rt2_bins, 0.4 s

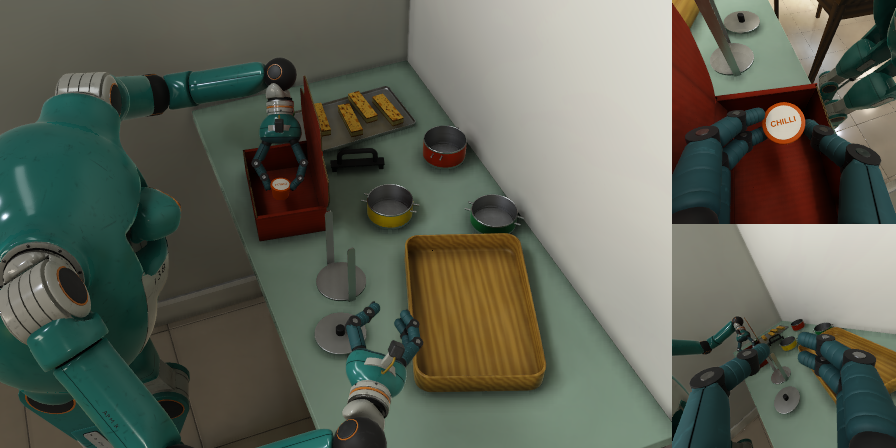R 535 -238 1089, 25 97 -7, 90 -26 -36, 30, tips 0 -24 145, 12 23 147, -12 23 147. L 357 309 878, -5 -71 -70, -100 6 0, 36, tips 0 27 146, 12 -28 146, -12 -24 147. Base. Camera 437 -1074 2151, 2 70 -71, 100 -5 -2

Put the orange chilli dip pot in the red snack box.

0 128 128 128 128 128 128 194 128 128 128 128 128 128 128 128 128 128 128 89 128 128 127 212 128 128 128 128 128 128 128 128 128 128 128 128
